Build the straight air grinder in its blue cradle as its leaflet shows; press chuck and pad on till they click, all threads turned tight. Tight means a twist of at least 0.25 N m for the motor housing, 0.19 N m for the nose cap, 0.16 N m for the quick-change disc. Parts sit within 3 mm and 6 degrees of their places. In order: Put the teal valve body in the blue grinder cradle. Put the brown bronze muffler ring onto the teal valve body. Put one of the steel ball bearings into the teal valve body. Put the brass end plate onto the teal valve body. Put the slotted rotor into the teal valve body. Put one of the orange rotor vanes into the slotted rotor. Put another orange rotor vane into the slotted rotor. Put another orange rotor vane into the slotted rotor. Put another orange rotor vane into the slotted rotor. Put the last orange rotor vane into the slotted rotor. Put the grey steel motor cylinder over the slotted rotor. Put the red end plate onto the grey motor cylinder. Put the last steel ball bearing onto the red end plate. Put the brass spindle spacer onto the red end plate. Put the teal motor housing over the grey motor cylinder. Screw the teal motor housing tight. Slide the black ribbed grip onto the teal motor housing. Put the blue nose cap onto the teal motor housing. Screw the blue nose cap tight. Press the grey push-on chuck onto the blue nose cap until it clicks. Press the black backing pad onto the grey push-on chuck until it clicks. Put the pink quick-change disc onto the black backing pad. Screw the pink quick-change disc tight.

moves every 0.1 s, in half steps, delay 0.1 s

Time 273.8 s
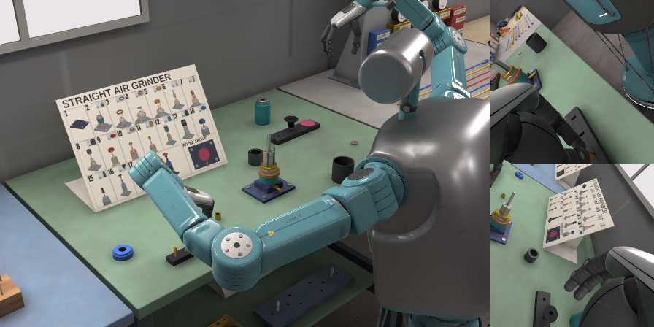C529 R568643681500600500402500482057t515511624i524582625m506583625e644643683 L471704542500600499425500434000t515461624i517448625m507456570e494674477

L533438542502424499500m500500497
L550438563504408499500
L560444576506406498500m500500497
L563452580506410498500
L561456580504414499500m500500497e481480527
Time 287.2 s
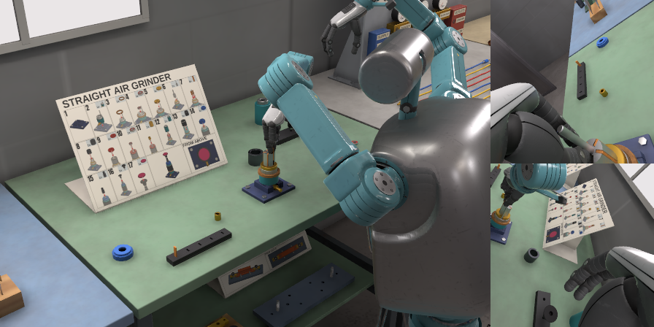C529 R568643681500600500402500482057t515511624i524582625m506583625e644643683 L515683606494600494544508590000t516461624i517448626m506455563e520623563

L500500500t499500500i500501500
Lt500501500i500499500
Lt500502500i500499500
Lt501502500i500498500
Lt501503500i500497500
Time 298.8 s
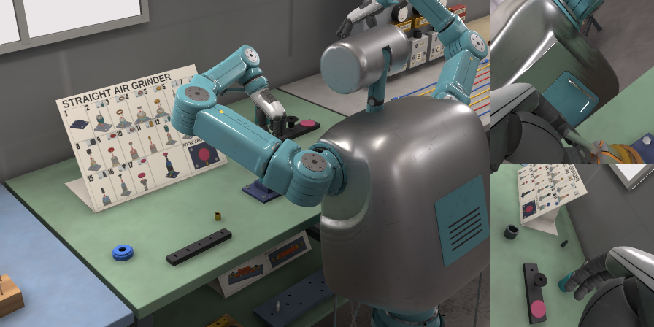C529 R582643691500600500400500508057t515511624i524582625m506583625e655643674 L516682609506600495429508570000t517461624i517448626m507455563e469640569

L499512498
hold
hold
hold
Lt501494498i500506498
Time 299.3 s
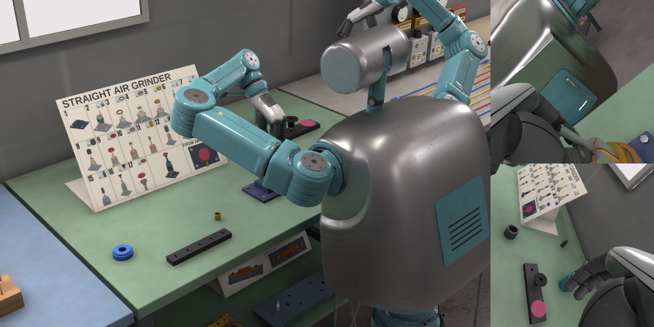C529 R582643691500600500400500508057t515511624i524582625m506583625e655643674 L515683609506600495429508570000t517461624i517448626m507455563e468641568

L500498500t499500500i500501500
Lt500501500i500499500
Lt500502500i500499500
Lt501502500i500498500
Lt501502500i500497500
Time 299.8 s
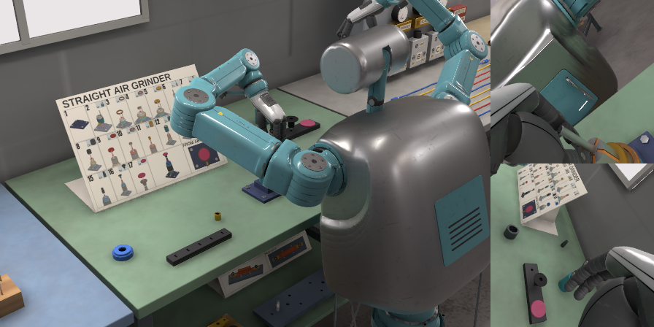C529 R582643691500600500400500508057t515511624i524582625m506583625e655643674 L515683609506600495429508570000t516463624i517446626m507455563e468641568

Lt500503500i500496500
L501498502i499495500m500499503
L509486508t499501500m500500505
L517474514m500503506
L515478510t499500500m500501506
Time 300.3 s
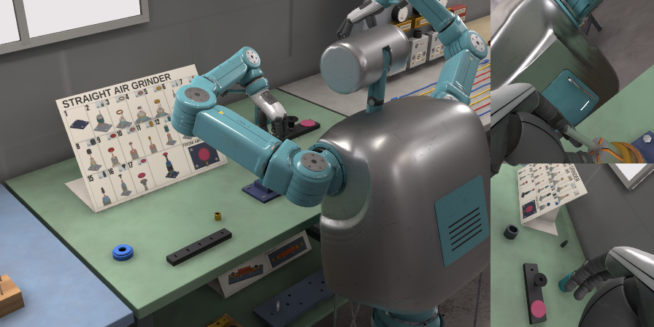C529 R582643691500600500400500508057t515511624i524582625m506583625e655643674 L517680610506600495429508570003t516466624i516440626m507456568e470639570

Lm499499504
L500498500m499499503
Lm500500502
hold
L509496510500492500500m500500502
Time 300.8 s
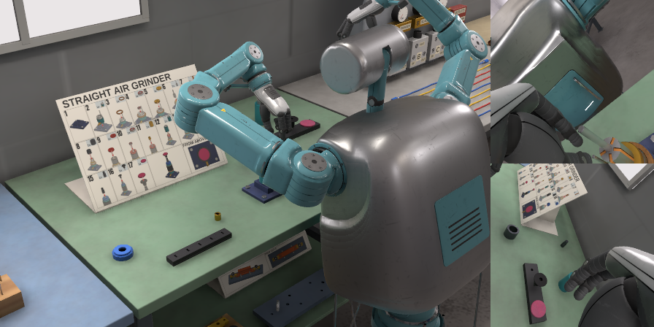C529 R582643691500600500400500508057t515511624i524582625m506583625e655643674 L518679611506600495429508570003t515466624i516440626m506456573e471639571

L526490526501478502500e513484509
R490504493500512500500 L530478537501458502500m500500501e508482500
R470510482500536500500 L516462535501434502500e489500484
R440524466500556500500 L487446520501416502500e464518454
R412540449500566500500 L457436502501406504500e453504418
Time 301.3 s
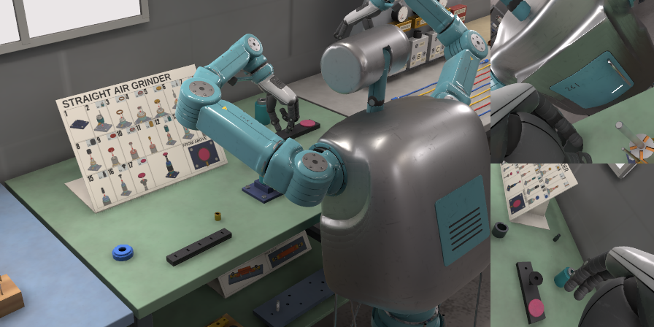C529 R575646688500600500405500530057t515511624i524582625m506583625e655641674 L522671618505600497405506531003t515466624i516440626m506456574e469638568

R397552439500568500500 L431432485503402503500e455482390
R392556436501566502500 L412432471501404502500e465472373
R392558436501564502500 L403436462501408502500e476476369
R393562440499562502500 L400442456499412502500e487484379
R393562440499560502500 L399446453499418502500e496490388
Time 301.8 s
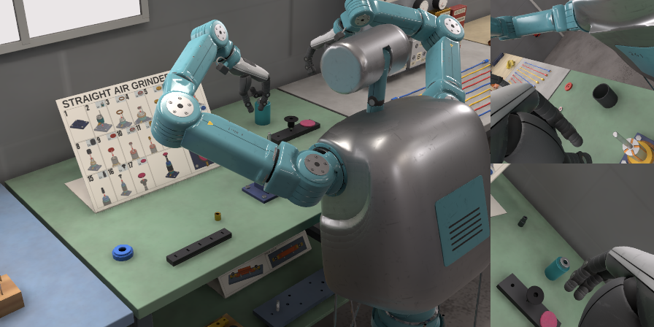C529 R548660671501600500437500578057t515511624i524582625m506583625e631629676 L499654611502600502414503449003t515466624i516440626m506456574e461633537

R395562439499560502500 L399452448499424502500e504492401
R397562439501562502500 L398458444499428502500e504504415
R395566441500562500500 L396464443498430501500e501520431
R395568441500562500500 L395472439496434501500e503522439
R397570441501566502500 L397480434496440501500e502524449
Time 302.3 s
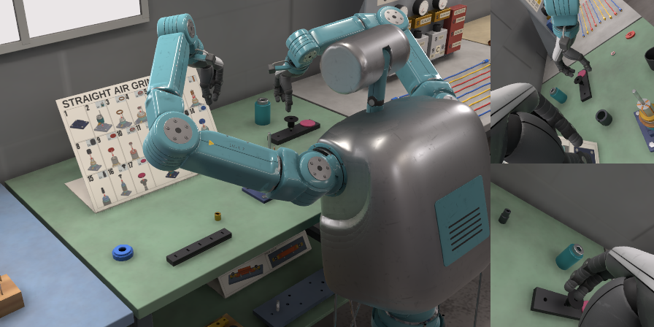C529 R520677656501600500488500599057t515511624i524582625m506583625e588625664 L472644596501600501463501407003t515466624i516440626m506456574e462635515

R411564447501564502500 L409490437497450503500
R431556458501558502500e392558432 L428500448499462502500
R457540475501542502500e431558458 L454504465499476502500
R482520489501522502500 L481502485
hold
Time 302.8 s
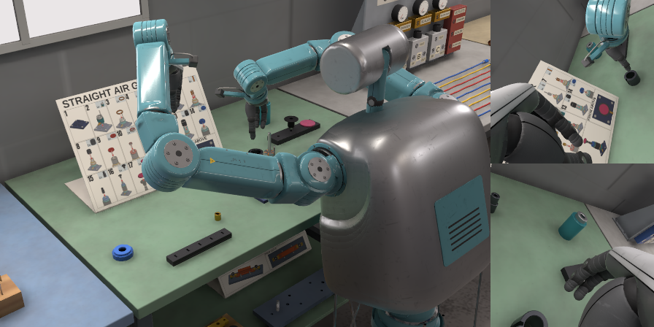C529 R505690646501600500531500595057t515511624i524582625m506583625e564636649 L456643584500600500492500400003t515466624i516440626m506456574e463640507

hold
hold
R499524502
R499548502
R499566502e491544513
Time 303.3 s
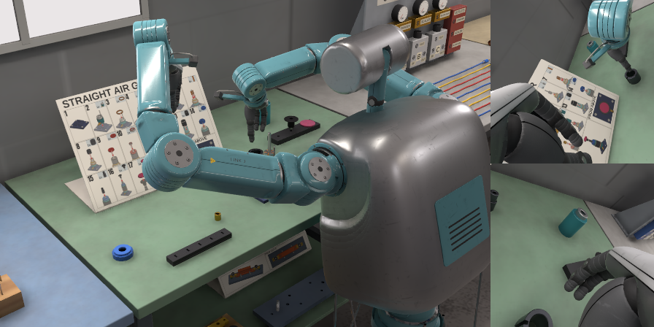C529 R505694646500600500532500595057t515511624i524582625m506583625e564639650 L456643584499600500492500400003t515466624i516440626m506456574e463640507

R498568501e490558515
R500562500e494554514
R500550500e495548510
R500530500e498532507
hold
